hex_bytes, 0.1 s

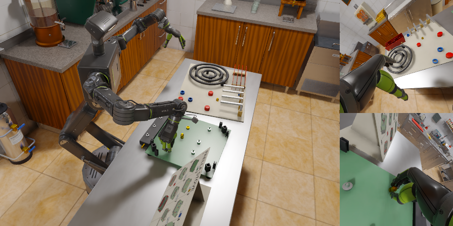R 26 997 882, 0 100 0, -51 0 -86, 14, tips 16 28 125, 27 57 126, 7 58 125, -10 43 56, -22 42 51. L 51 779 1568, 0 100 0, -100 0 3, 96, tips 15 12 123, 21 -106 124, 4 -106 125, -13 -107 122, -28 -104 102. Base. Camera 1948, 2 65 76, 100 -3 0

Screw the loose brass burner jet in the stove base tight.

7F67F9804802800550A887FD82D8007FE8347FE80081A7FE8007F38358067EC83B800800800800800800000800800800800800800800800800800800800800800800800800800
